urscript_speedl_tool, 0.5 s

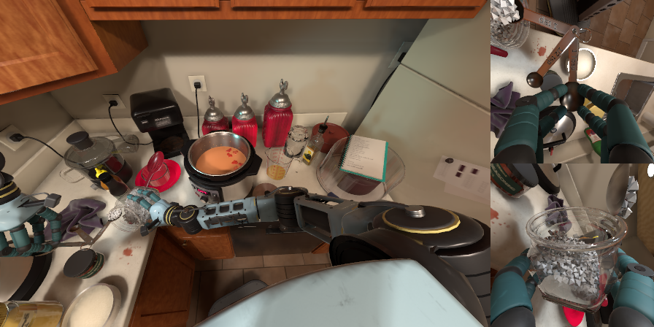R -366 549 258, -92 26 29, -11 -89 45, 104, tips 18 -59 132, 19 61 131, -19 58 132, -19 -57 131. L -484 422 109, 5 93 -37, 23 -37 -90, 13, tips 19 14 130, 19 -15 131, -19 -16 131, -19 15 131. Base. Head -25 49. Camera 675, 0 76 65, 100 0 0

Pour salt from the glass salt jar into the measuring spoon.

speedl(in_tool([0.008, -0.009, 0.012, 0.06, 0.09, 0.07]), a=5) # right
rq_move(51) # right
set_thumb([0.000, 0.000, 0.000]) # right
set_index([0.000, 0.000, 0.000]) # right
set_middle([0.000, 0.000, 0.000]) # right
set_ring([0.000, 0.000, 0.000]) # right
speedl(in_tool([0.010, -0.001, -0.012, -0.22, 0.08, -0.11]), a=5) # left
rq_move(255) # left
set_thumb([0.000, 0.000, 0.000]) # left
set_index([0.000, 0.000, 0.000]) # left
set_middle([0.000, 0.000, 0.000]) # left
set_ring([0.000, 0.000, 0.000]) # left
set_base([0.000, 0.000, 0.000])
set_head([0.00, 0.00])
